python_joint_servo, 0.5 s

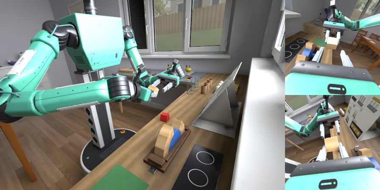R joints 39 47 -51 104 -65 54 -55, 528 -96 208, -4 92 -40, 98 -3 -17, 39. L joints 17 7 -16 100 -94 79 -56, 527 -23 209, -4 -99 -17, -99 2 12, 58. Torso joints 650. Base. Camera 867 -570 430, -59 72 -37, 79 61 -8
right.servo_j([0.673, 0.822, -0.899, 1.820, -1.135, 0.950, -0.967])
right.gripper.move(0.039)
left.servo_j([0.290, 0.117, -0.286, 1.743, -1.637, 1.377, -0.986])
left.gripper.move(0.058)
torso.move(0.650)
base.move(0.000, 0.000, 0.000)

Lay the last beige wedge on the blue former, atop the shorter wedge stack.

right.servo_j([0.703, 0.855, -0.927, 1.805, -1.106, 0.901, -0.647])
right.gripper.move(0.030)
left.servo_j([0.272, 0.218, -0.254, 1.767, -1.659, 1.419, -1.012])
left.gripper.move(0.064)
